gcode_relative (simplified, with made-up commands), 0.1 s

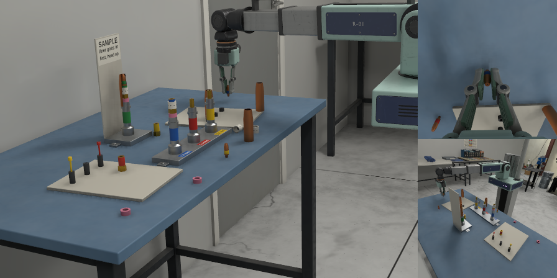R 725 -214 884, 0 0 -100, -100 -9 0, 11. Camera -205 1782 1388, 43 -85 -29, -90 -44 -5

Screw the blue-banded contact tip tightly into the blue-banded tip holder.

G91 G1 X-3.4 Y15.8 Z14.0 A0.0 B0.0 C1.9 S0.0
